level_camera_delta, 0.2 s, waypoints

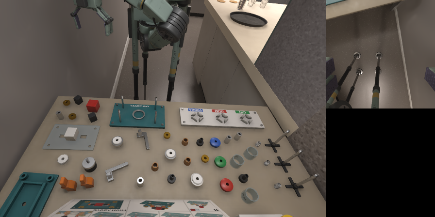R -255 304 691, 0 100 0, -98 0 21, 120. Base. Camera 571, 7 73 68, 100 -9 0

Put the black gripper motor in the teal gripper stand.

R500500500500500500496
